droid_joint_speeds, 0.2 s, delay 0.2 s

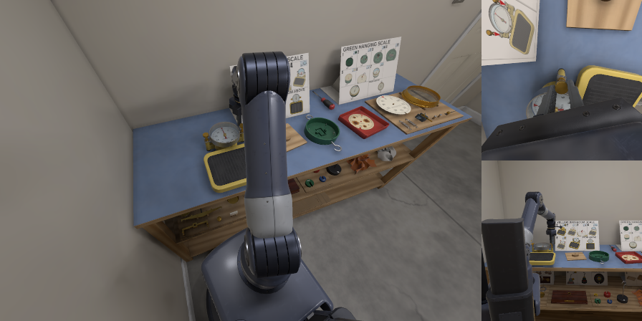R joints 24 47 64 0 69 -131, 561 -221 109, -1 0 -100, -96 -29 1, 25. Torso joints 476. Base. Camera 6 114 675, 53 -31 -79, -51 -86 0

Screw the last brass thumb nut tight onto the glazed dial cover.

[-0.01, -0.02, 0.03, -0.02, -0.04, 2.08, 0.83, 0.000, 0.000, 0.000, 0.00]
